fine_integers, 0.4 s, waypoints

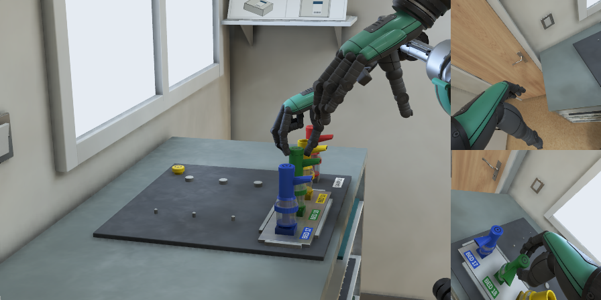R 434 -176 158, 14 4 -99, 99 2 14, 28, tips 14 23 124, 25 66 126, 6 67 125, -10 42 56, -22 42 51. L 422 266 336, -1 0 -100, -100 -3 1, 96, tips 15 12 123, 21 -106 124, 4 -106 125, -13 -107 122, -28 -104 102. Base. Camera 678 1174 553, -7 -96 -28, -100 8 -2
43378,-17570,15770,21399,21956,1969,2819,1426,2336,12418,2469,6634,12597,646,6675,12523,-995,4243,5615,-2179,4208,5098,42178,26551,33596,22498,-21825,-107,9600,1506,1199,12309,2107,-10567,12423,399,-10622,12529,-1252,-10688,12155,-2813,-10441,10219,0,0,0

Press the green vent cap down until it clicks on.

43388,-17572,16518,21416,21961,1886,4059,1543,1920,12421,2372,7487,12500,646,7475,12523,-995,4043,6215,-2186,4084,5418,42180,26528,33592,22482,-21928,-159,9600,1506,1199,12309,2107,-10567,12423,399,-10621,12529,-1252,-10688,12155,-2813,-10441,10219,-31,48,2
